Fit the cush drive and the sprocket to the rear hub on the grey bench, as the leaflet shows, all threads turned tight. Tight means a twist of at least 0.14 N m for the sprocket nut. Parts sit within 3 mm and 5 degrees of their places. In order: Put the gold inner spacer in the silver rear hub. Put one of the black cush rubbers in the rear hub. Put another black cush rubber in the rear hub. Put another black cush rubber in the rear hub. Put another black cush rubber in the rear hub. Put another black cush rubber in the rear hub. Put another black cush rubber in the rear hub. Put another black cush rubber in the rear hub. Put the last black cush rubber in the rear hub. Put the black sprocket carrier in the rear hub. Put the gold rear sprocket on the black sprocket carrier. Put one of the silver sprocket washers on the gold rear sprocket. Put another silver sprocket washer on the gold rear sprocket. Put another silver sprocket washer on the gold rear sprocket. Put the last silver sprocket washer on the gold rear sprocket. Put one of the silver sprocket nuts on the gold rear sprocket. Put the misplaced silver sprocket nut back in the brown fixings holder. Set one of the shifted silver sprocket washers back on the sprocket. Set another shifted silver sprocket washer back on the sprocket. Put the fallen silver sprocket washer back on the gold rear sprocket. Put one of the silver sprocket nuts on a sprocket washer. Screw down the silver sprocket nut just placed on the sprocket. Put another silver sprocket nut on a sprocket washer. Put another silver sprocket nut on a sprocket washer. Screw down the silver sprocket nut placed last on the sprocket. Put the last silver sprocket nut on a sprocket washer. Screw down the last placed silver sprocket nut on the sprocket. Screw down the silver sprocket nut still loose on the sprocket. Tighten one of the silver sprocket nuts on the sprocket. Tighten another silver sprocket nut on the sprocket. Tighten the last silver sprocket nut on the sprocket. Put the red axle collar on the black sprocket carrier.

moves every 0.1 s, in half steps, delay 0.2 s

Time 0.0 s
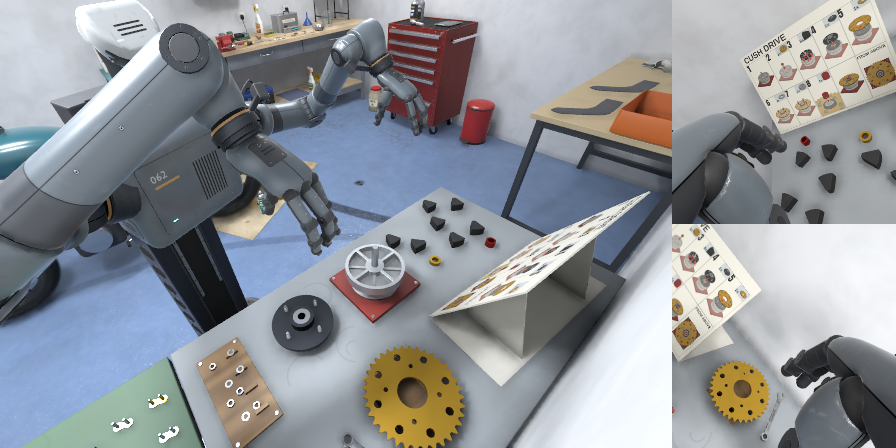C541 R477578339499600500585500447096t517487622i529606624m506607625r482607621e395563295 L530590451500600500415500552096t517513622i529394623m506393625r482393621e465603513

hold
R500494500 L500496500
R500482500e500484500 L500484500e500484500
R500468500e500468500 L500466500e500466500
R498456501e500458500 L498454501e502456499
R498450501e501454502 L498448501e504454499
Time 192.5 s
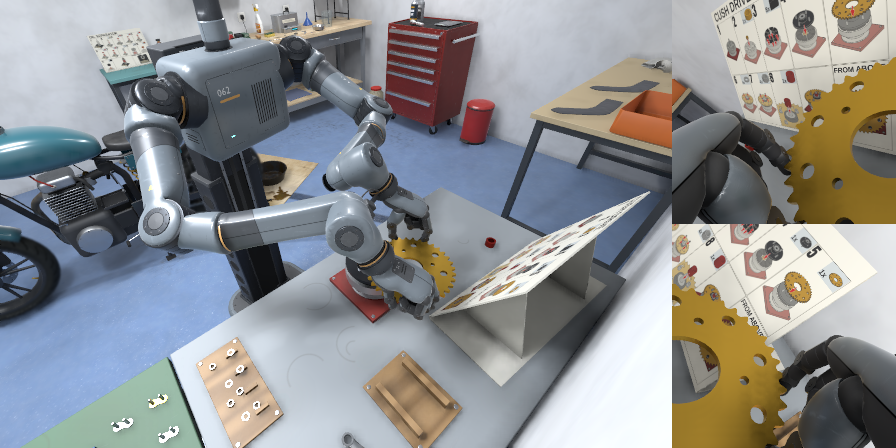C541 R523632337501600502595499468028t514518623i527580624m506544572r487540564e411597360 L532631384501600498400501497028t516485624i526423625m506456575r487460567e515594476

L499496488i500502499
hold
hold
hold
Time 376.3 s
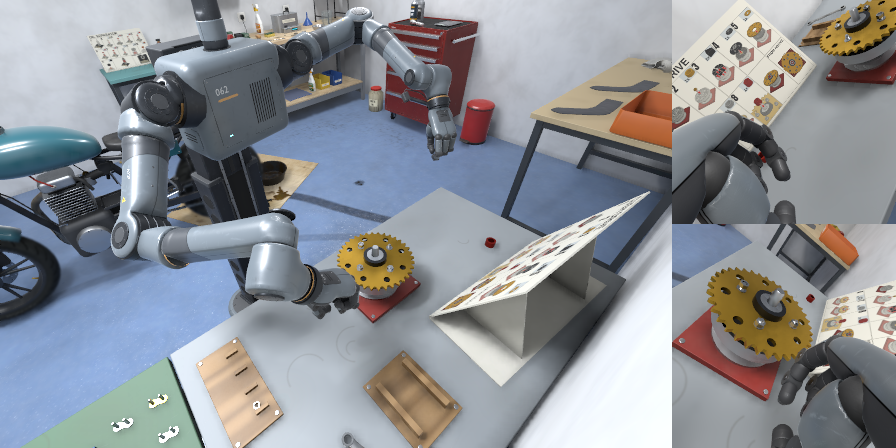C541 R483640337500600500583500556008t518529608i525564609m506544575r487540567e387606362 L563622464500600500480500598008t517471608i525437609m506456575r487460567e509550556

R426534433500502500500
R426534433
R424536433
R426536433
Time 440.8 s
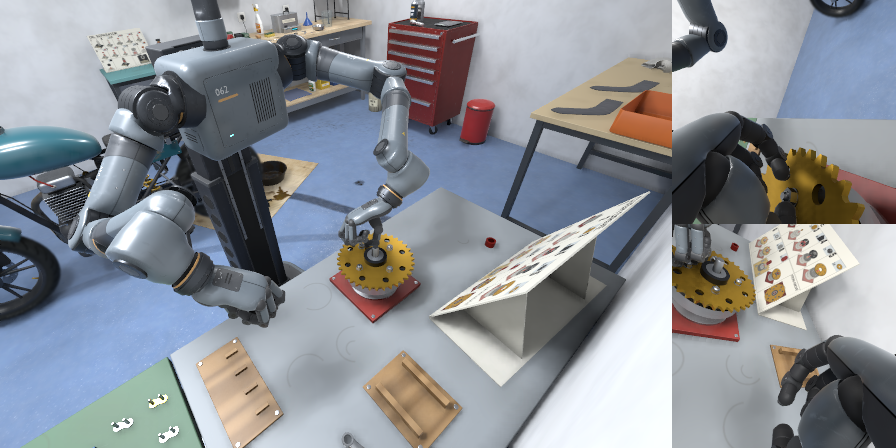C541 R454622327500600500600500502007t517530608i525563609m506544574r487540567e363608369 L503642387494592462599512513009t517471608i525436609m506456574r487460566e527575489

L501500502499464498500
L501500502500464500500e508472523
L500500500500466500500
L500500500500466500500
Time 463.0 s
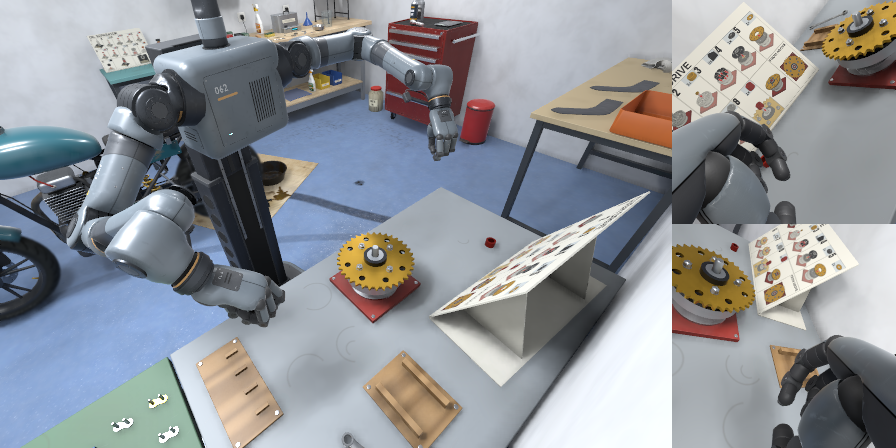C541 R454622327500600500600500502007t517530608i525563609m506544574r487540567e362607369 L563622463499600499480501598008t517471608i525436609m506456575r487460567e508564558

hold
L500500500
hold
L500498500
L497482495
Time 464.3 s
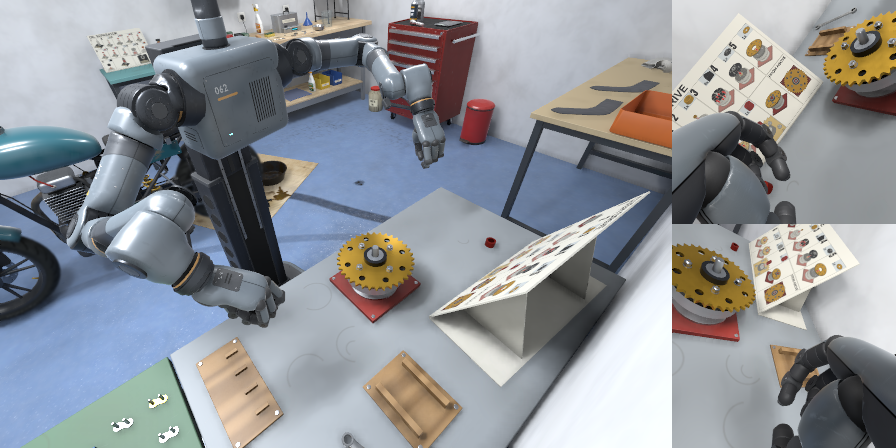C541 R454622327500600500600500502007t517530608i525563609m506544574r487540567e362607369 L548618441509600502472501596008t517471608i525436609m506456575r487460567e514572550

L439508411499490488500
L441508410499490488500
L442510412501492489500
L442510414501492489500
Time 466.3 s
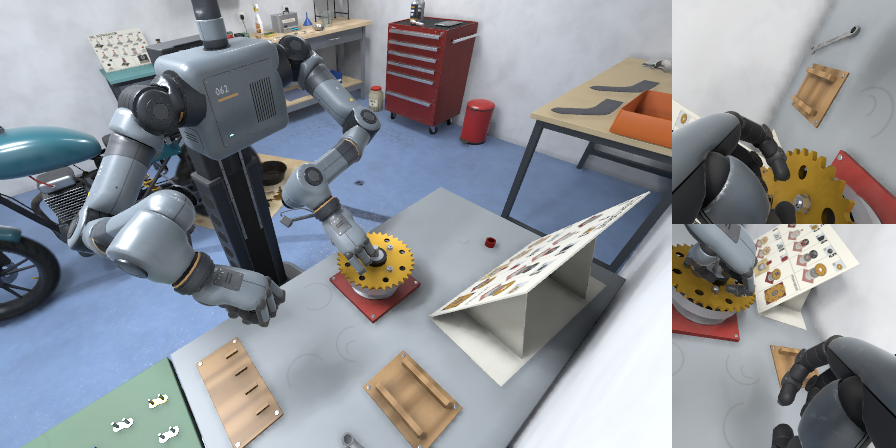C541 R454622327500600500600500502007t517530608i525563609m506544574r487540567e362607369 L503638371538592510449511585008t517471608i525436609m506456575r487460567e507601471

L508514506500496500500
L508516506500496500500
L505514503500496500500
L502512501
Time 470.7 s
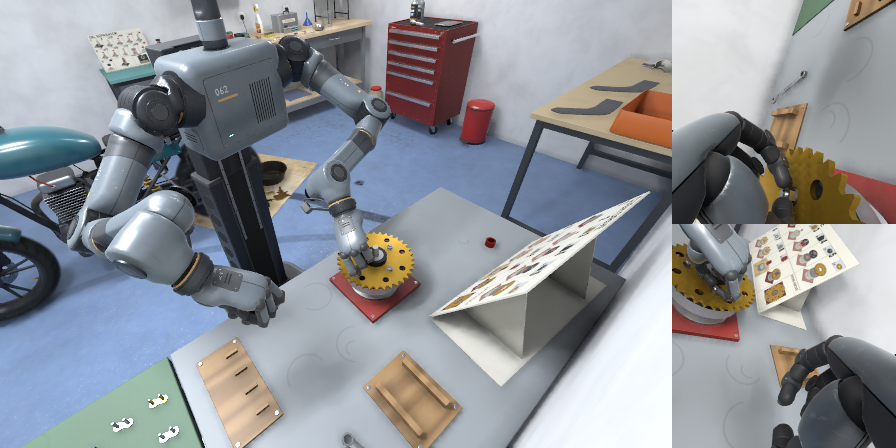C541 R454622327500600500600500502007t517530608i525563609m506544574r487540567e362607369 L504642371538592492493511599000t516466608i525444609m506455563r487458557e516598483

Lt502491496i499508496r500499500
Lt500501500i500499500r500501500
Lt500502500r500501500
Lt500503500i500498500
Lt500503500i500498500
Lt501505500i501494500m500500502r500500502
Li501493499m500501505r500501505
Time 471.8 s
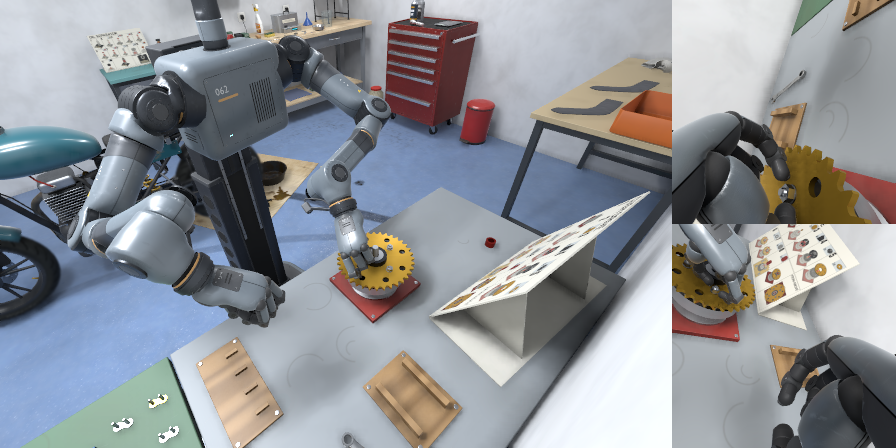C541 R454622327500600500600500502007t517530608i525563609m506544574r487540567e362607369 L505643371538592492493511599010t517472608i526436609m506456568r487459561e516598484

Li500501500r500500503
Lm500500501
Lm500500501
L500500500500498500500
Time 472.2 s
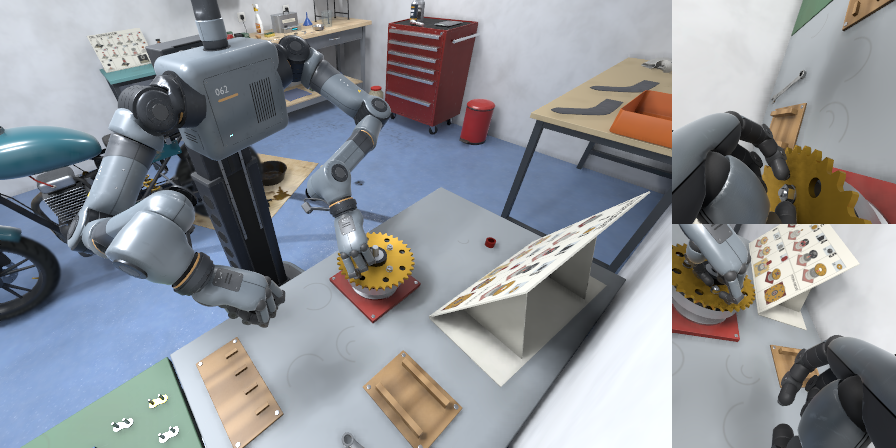C541 R454622327500600500600500502007t517530608i525563609m506544574r487540567e362607369 L505643371538592492493511599009t517471608i526436609m506456574r487460566e516598484

L500500500500488500500e496500491
L500500500500478500500
L499498498500470500500
L499500498500466500500
L499500498500466500500
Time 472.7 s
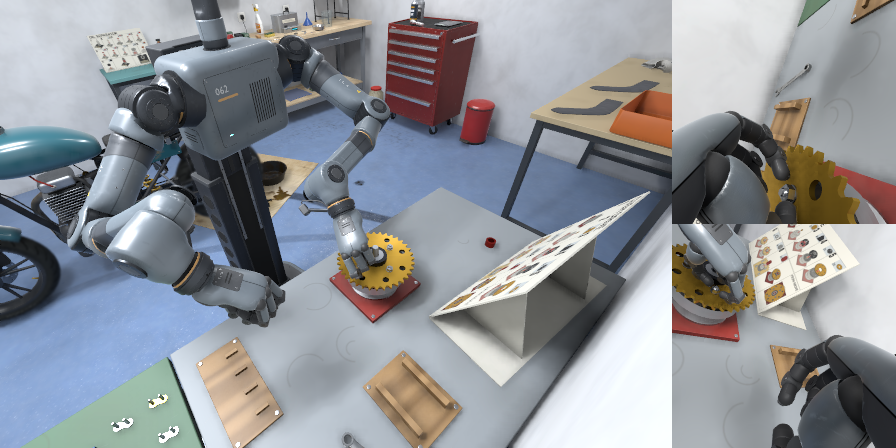C541 R454622327500600500600500502007t517530608i525563609m506544574r487540567e362607369 L505643371539592495485511598009t517471608i525436609m506456575r487460567e515598482

L500500500500466500500
L500498500499464498500
L500498500499464498500e474504465
L500500500500466500500
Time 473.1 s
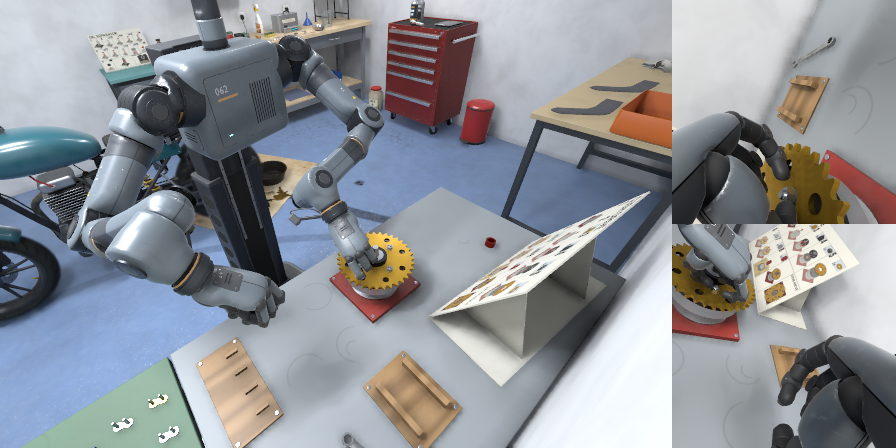C541 R454622327500600500600500502007t517530608i525563609m506544574r487540567e362607369 L505643371538592505460511591009t517471608i525436609m506456575r487460567e509602476

L502500499500466500500
L502498499500466500500
L501498498500466500500
L500500500502466499500
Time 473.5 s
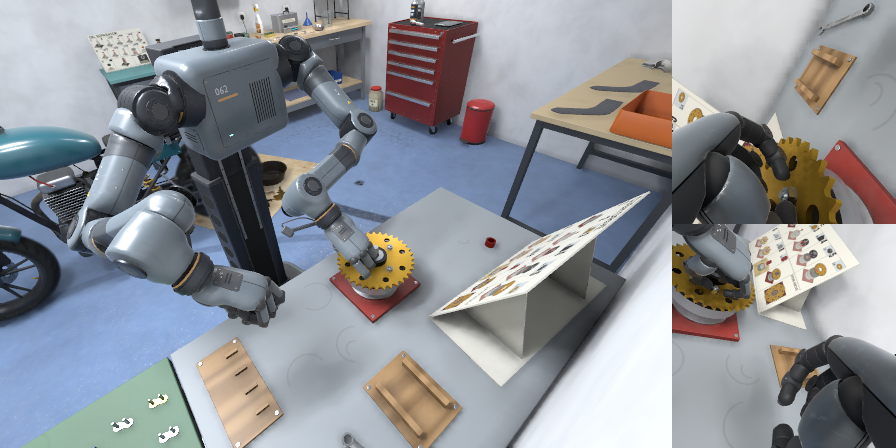C541 R454622327500600500600500502007t517530608i525563609m506544574r487540567e362607369 L505643372535592515437511577009t517471608i525436609m506456575r487460567e503603469

L500500500502466499500
L502500499499468498500
L502500499499474498500
L502498499500486500500
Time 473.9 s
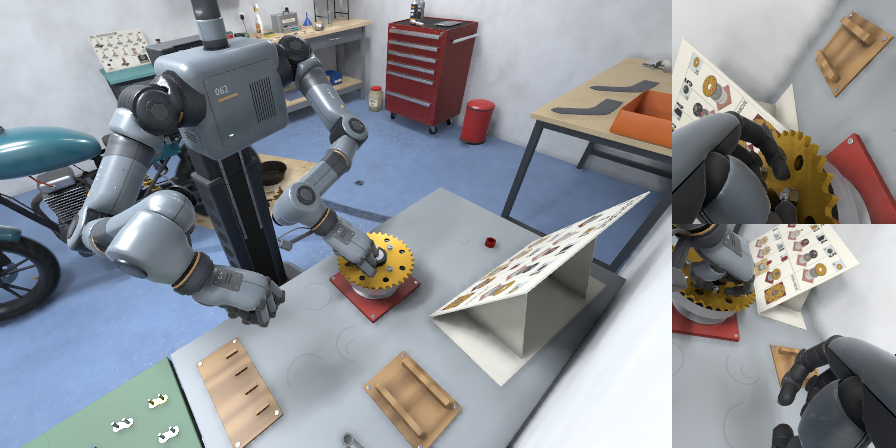C541 R454622327500600500600500502007t517530608i525563609m506544574r487540567e362607369 L505643372529592525418511555009t517471608i525436609m506456575r487460567e495603460

hold
L501500502
L501500502500500500500t500499499
Lt500498500i500503500
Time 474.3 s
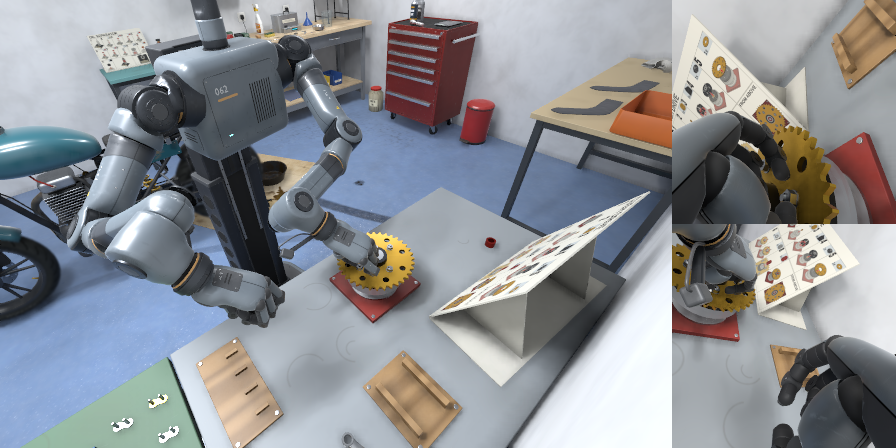C541 R454622327500600500600500502007t517530608i525563609m506544574r487540567e362607369 L505643372527592528413511548009t517471608i525436609m506456575r487460567e493603459

L499500502t500496500i500505500
L499502504t500501500i500505500
Li500505500
L501500502i500505500
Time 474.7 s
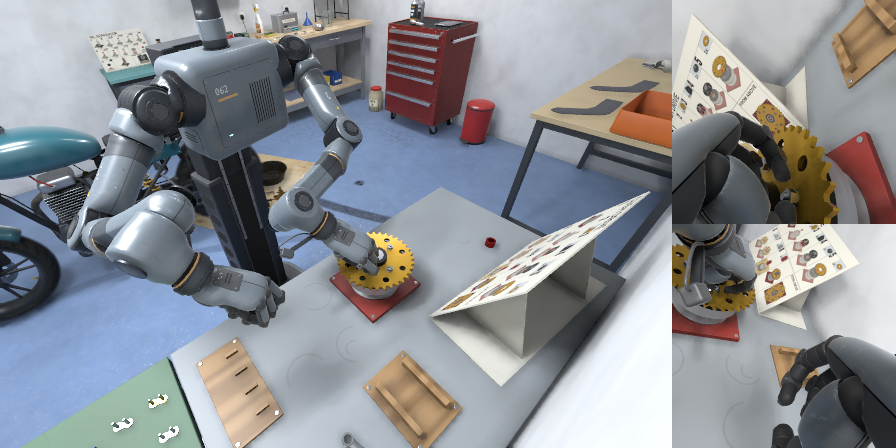C541 R454622327500600500600500502007t517530608i525563609m506544574r487540567e362607369 L505643373527592528413511547007t517470608i525438609m506456575r487460567e493603459

Li500505500
Li500505500
Lt500497499i500503498
Lt501487495i499511492m500500498r500500498
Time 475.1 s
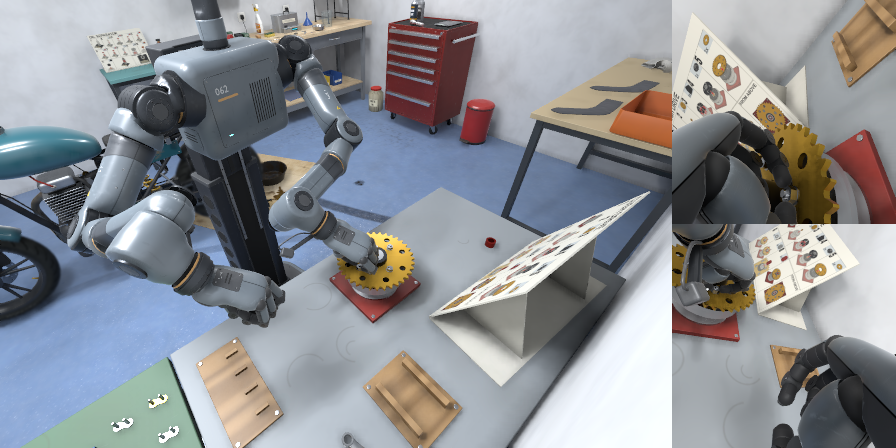C541 R454622327500600500600500502007t517530608i525563609m506544574r487540567e362607369 L505643373527592528413511547005t517472608i525444610m506456575r487460567e493603459

Lt503477488i498519484m500500497r500500497
Lt505472483i498523479
Lt505472483m500500497r500500497
L498500501500510500500t506470482i498526477m500500497r500500497e514496507
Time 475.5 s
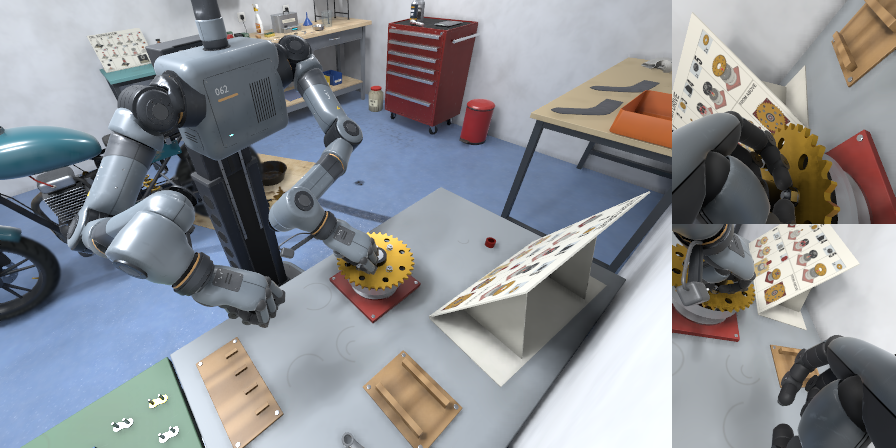C541 R454622327500600500600500502007t517530608i525563609m506544574r487540567e362607369 L505643373527592528413511547002t517469607i525446609m506456573r487460565e493603459

L498500501500518500500m500500497
L501502502500522500500i498527476m500500497r500500497
L501502502500524500500m500500497
L501502502500524500500
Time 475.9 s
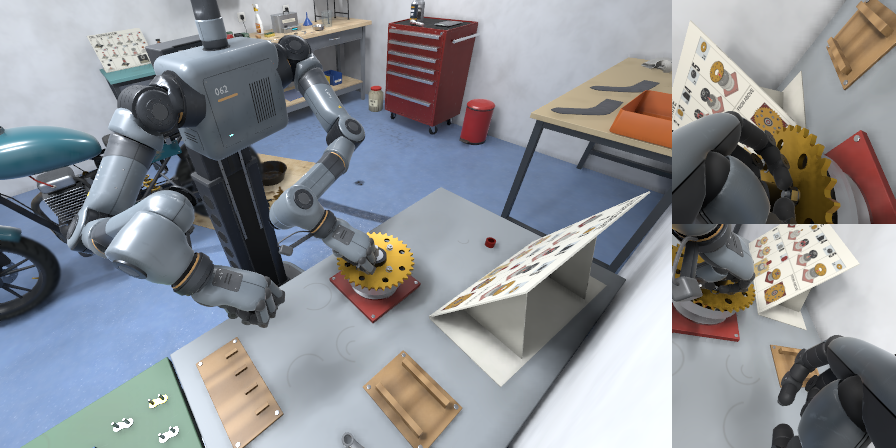C541 R454622327500600500600500502007t517530608i525563609m506544574r487540567e362607369 L504643373529592526416511553001t518468608i525445610m506456570r487460562e495603461

L501502502500522500500t505471480m500500497r500499497
L501502502500516500500
L501504502500510500500
L501504502502508499500i498528474m500499498r500499499
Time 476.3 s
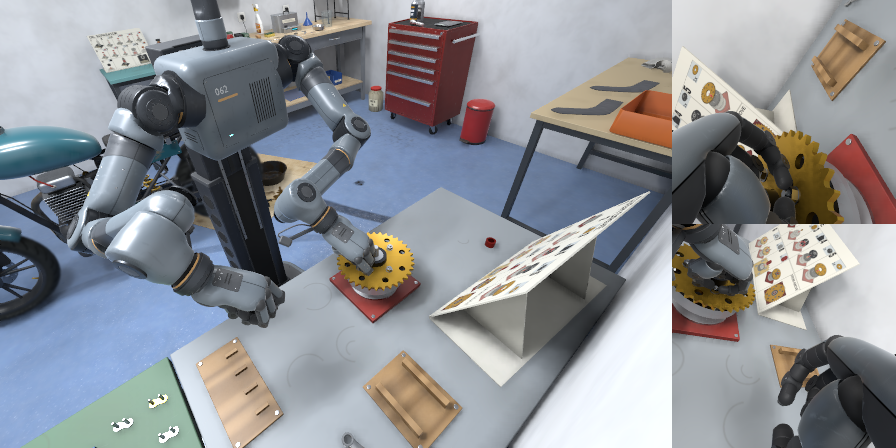C541 R454622327500600500600500502007t517530608i525563609m506544574r487540567e362607369 L505642373533592521426512566001t518468608i525445610m506456566r487459559e500603465

L501502502502508499500
L501502502500508500500
L501502502500510500500
L501502502500514500500
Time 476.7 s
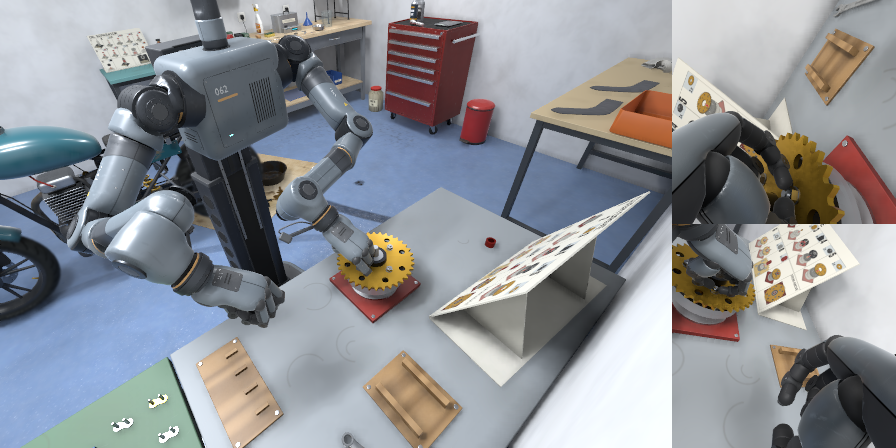C541 R454622327500600500600500502007t517530608i525563609m506544574r487540567e362607369 L505642372534592518431512571001t517467608i525445610m506455564r487458557e502603467

L501504502500520500500
L501504502500524500500
L501502502502522501500
L501502502502516501500
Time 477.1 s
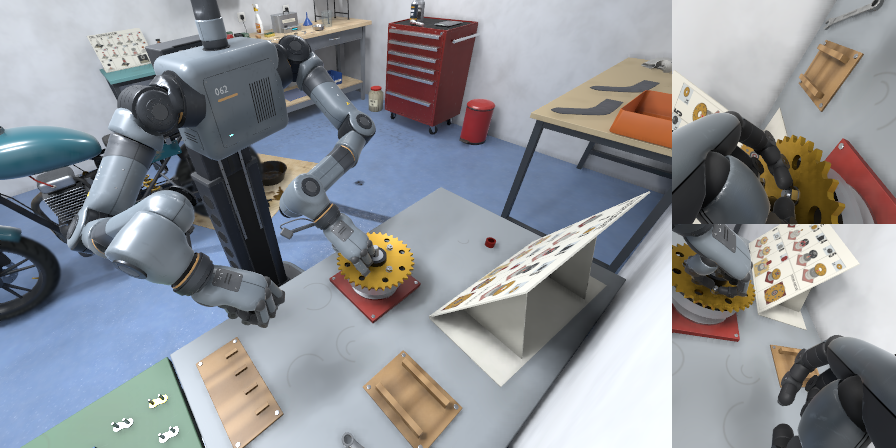C541 R454622327500600500600500502007t517530608i525563609m506544574r487540567e362607369 L505643372536592515438512578001t517467608i525445610m506455564r487458557e504603469

L501504502500512500500
L499504504500510500500
L501502504500508500500
L501504502500508500500
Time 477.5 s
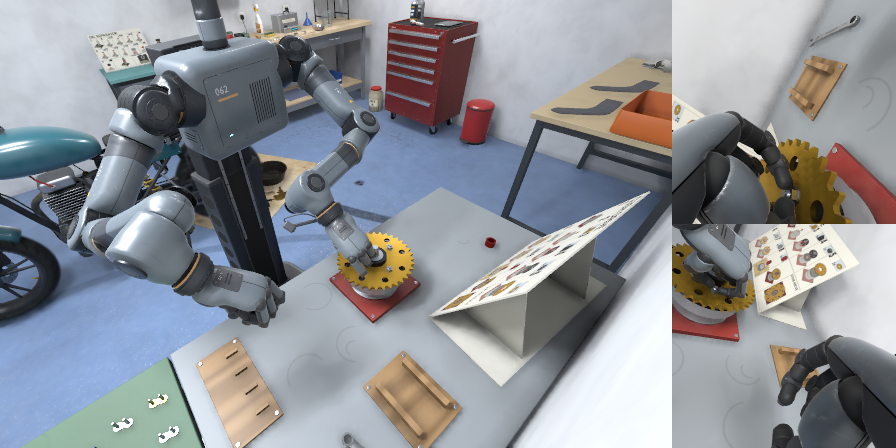C541 R454622327500600500600500502007t517530608i525563609m506544574r487540567e362607369 L505642372537592510448512585001t517467608i525445610m506455564r487458557e506603473

L501504502502508499500
L501502504502508499500
L501504504500508500500e510492508
L499504504500508500500
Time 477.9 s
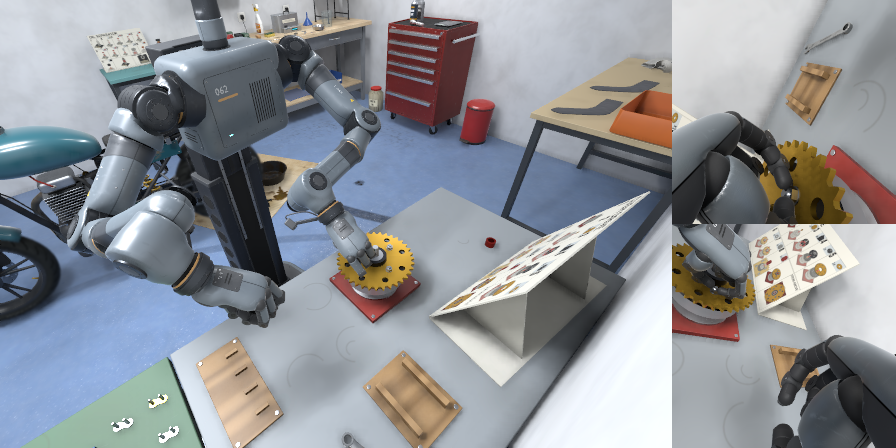C541 R454622327500600500600500502007t517530608i525563609m506544574r487540567e362607369 L505642372538592508453512587001t517467608i525445610m506455564r487458557e508602474

L501502504500508500500
L501504502500508500500
L499504504502508499500
L499504504502510499500
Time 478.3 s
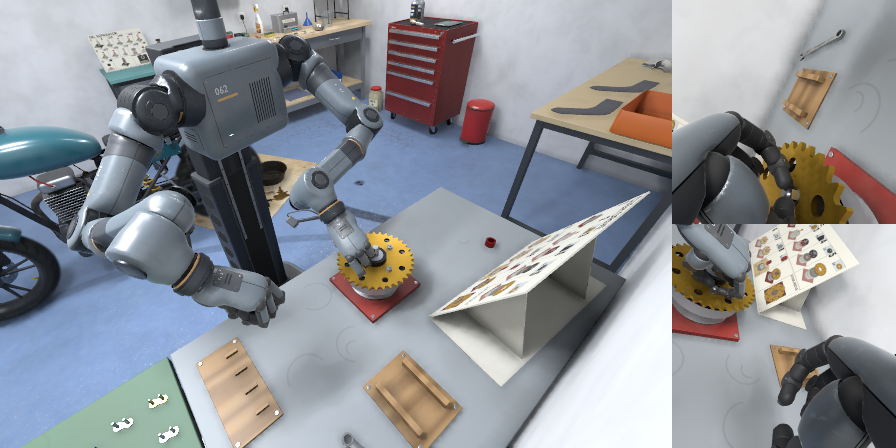C541 R454622327500600500600500502007t517530608i525563609m506544574r487540567e362607369 L505642372539592506458512590001t517467608i525445610m506455564r487458557e510601476

L501504502501510502500
L499504504501508502500
L499504504500508500500
L499504504502508499500
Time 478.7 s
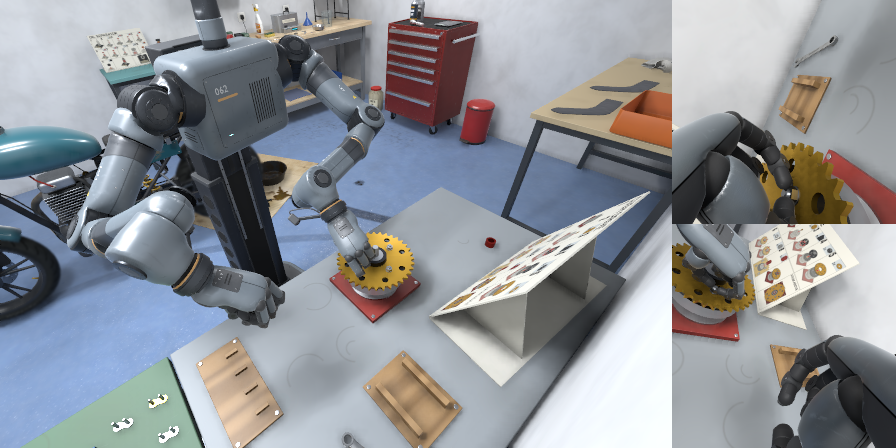C541 R454622327500600500600500502007t517530608i525563609m506544574r487540567e362607369 L505642372539592504463512592001t517467608i525445610m506455564r487458557e510601477

L499504504502508499500
L499504504500508500500
L499504504500510500500
L499504504500510500500
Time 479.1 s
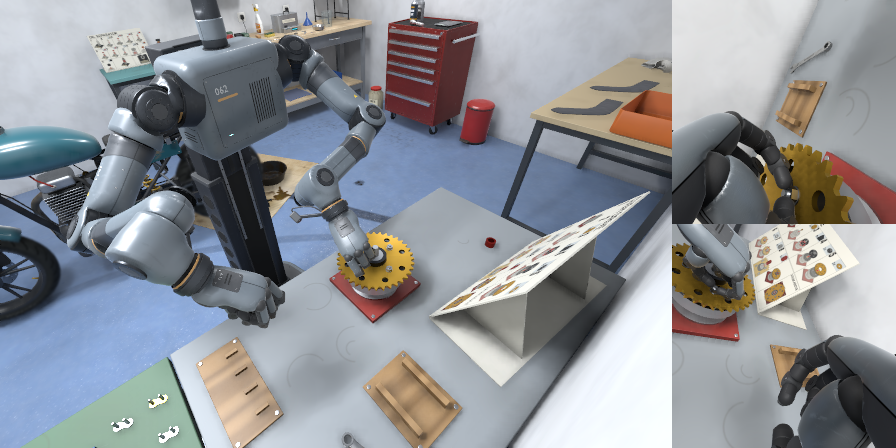C541 R454622327500600500600500502007t517530608i525563609m506544574r487540567e362607369 L505642372539592502468512594001t517467608i525445610m506455564r487458557e512600478

L499504504502508499500
L499504504502508499500
L499504504500508500500
L499504504500508500500
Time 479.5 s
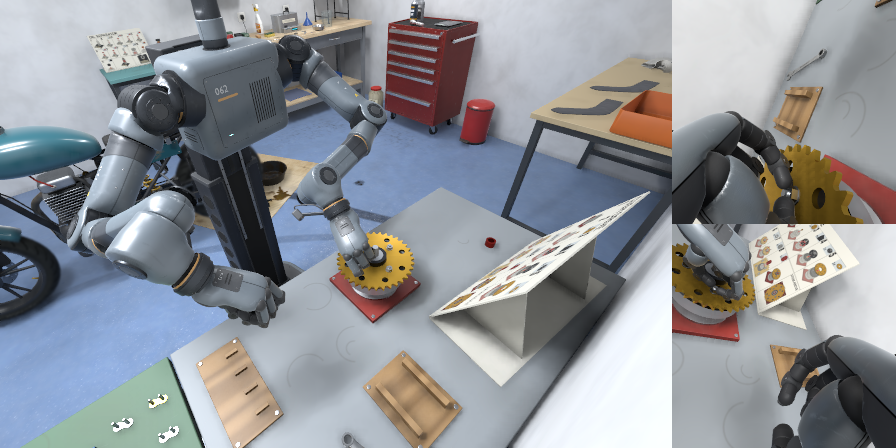C541 R454622327500600500600500502007t517530608i525563609m506544574r487540567e362607369 L505642371539592500473512596001t518467608i525444610m506455564r487458557e512600479

L499504504502510499500
L499504504502510499500
L499504504501508502500
L499504504501508502500
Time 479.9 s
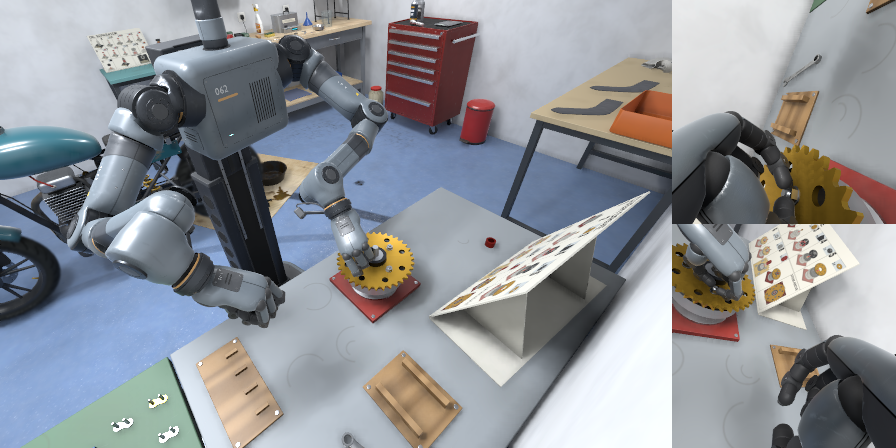C541 R454622327500600500600500502007t517530608i525563609m506544574r487540567e362607369 L505642371539592497480512597001t518467608i525444610m506455564r487458557e514599481

L499504504502510499500
L499504504502510499500
L501500502500498500500
hold
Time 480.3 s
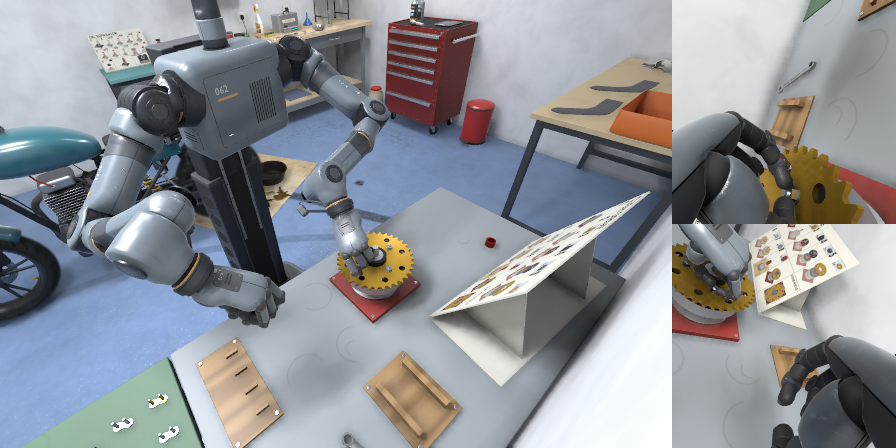C541 R454622327500600500600500502007t517530608i525563609m506544574r487540567e362607369 L505642371539592495484512598001t518467608i525444610m506455564r487458557e514599482

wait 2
L501500502
Lt504478486i498523482
Lt501492496i499509495
Lt500501500i500499500
hold
Lt500503500i500498500
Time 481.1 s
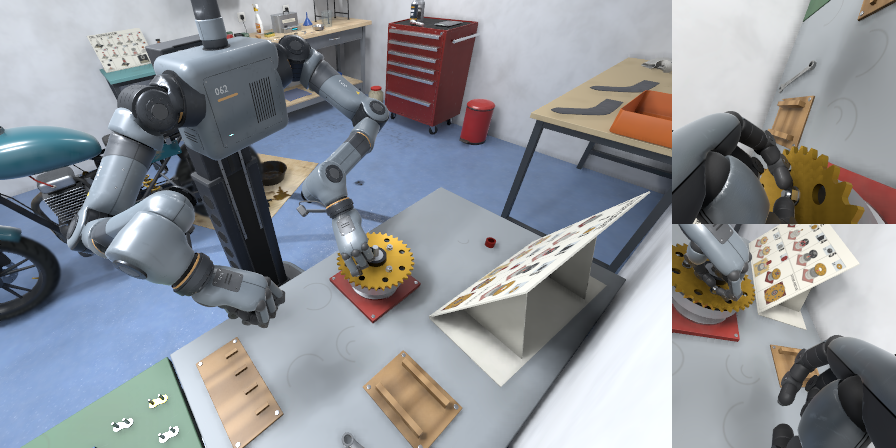C541 R454622327500600500600500502007t517530608i525563609m506544574r487540567e362607369 L505642371539592496483512598001t517467608i525445610m506455564r487458557e514599482

Lt500503500i500498500
Lt500506500i500493499m500500502r500501501
Lt500504500i501492499m500501505r500501505
Lt500501500m500500506
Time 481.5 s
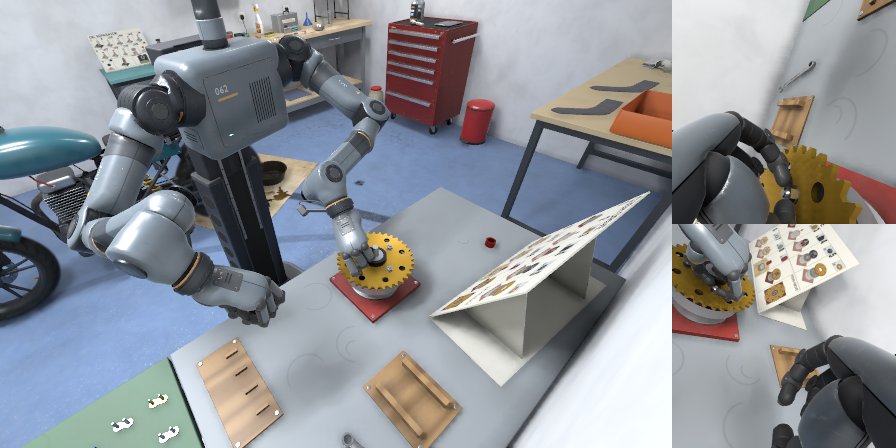C541 R454622327500600500600500502007t517530608i525563609m506544574r487540567e362607369 L505642371539592496483512598005t517470608i525442610m506455564r487458557e514599482

L500498500i500498500m500500506r500501506
Li500501500m500500506r500501505
Lr500501504
Lm500501504r500500503
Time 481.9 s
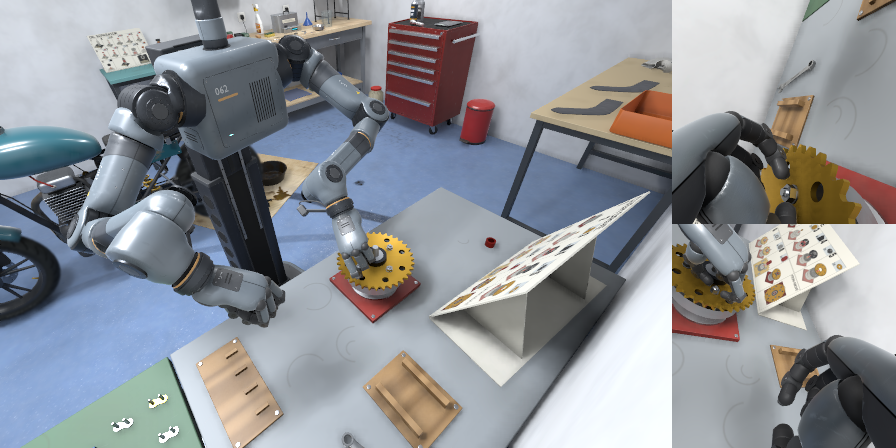C541 R454622327500600500600500502007t517530608i525563609m506544574r487540567e362607369 L505642371539592496483512598010t517472608i526435609m506455570r487459563e514599482

hold
hold
L500500500500488500500
L500500500500474500500
L498500499500466500500
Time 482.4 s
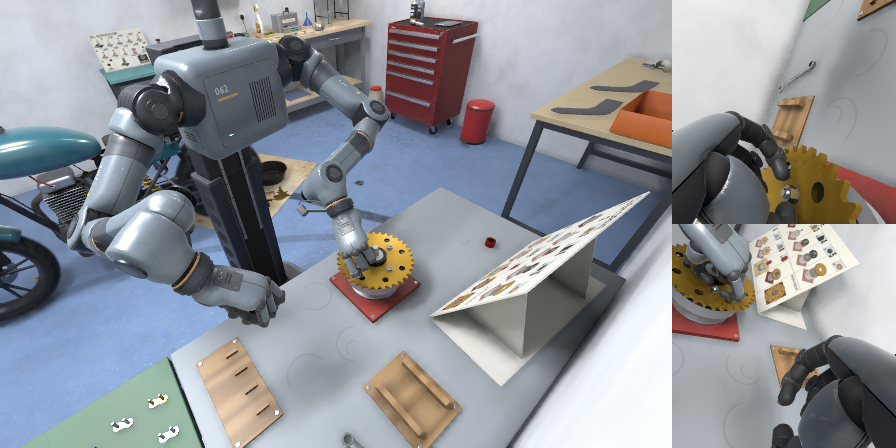C541 R454622327500600500600500502007t517530608i525563609m506544574r487540567e362607369 L505642371539592496482512598009t517472608i525436609m506456575r487460567e514599481

L499500498500464500500
L500500500500462500500
L500500500500462500500
L500500500502462499500e471502462
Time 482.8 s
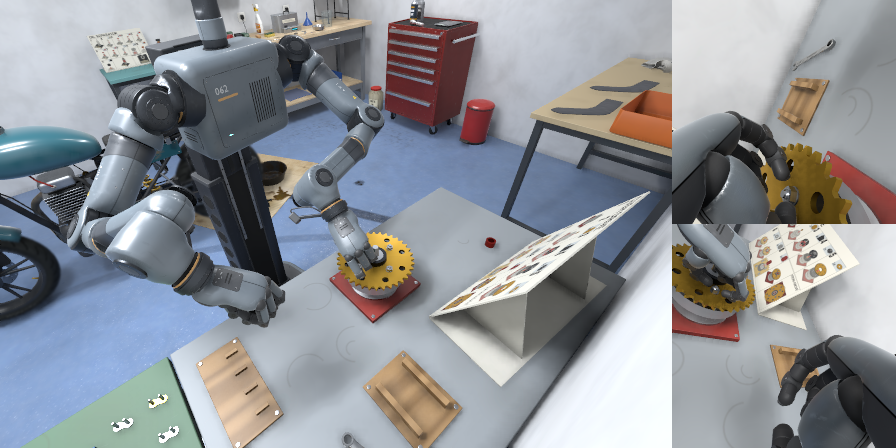C541 R454622327500600500600500502007t517530608i525563609m506544574r487540567e362607369 L505642372538592506458512590009t517472608i525436609m506456575r487460567e508603475

L502500499502462499500
L502500499499462498500
L500500500499464498500
L500500500500462500500
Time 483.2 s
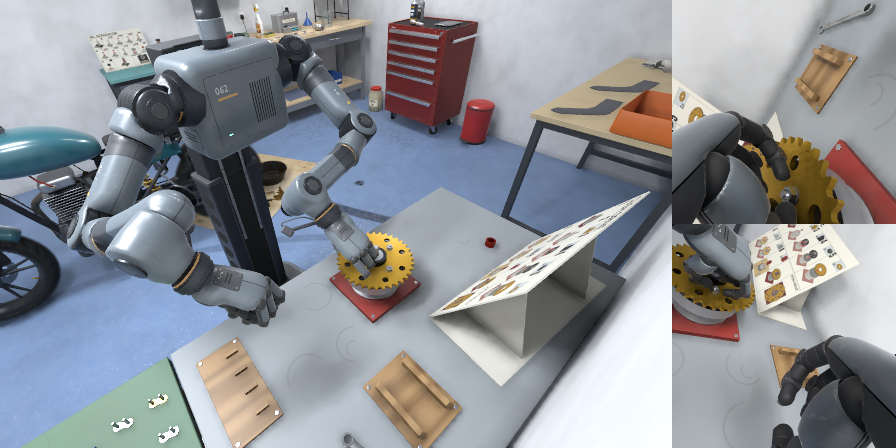C541 R454622327500600500600500502007t517530608i525563609m506544574r487540567e362607369 L505643372535592516436511576009t517472608i525436609m506456575r487460567e503603469

L502500499500464500500
L502500499502466499500
L502500499502472499500
L500500500500484500500
